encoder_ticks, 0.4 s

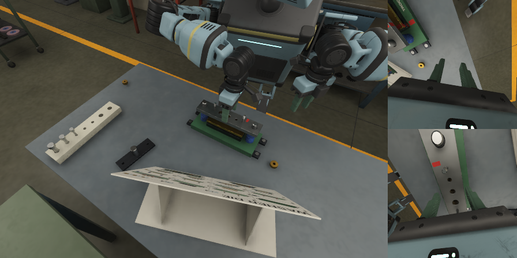R joints 142 16 -104 97 -69 81 -3, 472 -23 122, 0 0 -100, 98 -18 0, 61. L joints 140 51 -90 127 -70 95 -61, 385 199 158, 0 0 -100, -67 74 0, 37. Torso joints 376. Base. Camera 961 49 650, -56 -25 -79, -38 93 -2
3666,2225,868,3149,1267,2968,2018,61,3643,2626,1020,3493,1251,3124,1355,37,376,0,0,2048

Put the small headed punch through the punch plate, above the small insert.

3689,2225,892,3122,1294,3007,1999,61,3644,2627,1023,3490,1254,3128,1351,37,376,0,0,2048
